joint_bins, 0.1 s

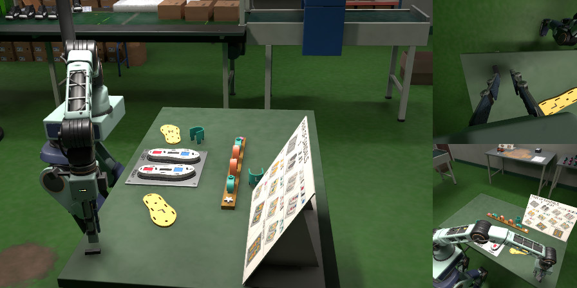R joints 68 60 -6 51 6 69 -86, 253 -625 875, -1 1 -100, -23 97 1, 31. Torso joints 328. Base. Camera 719 -1611 1616, -12 89 -43, 99 13 -3

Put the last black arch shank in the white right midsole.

129 135 128 116 128 133 128 57 128 128 128 128
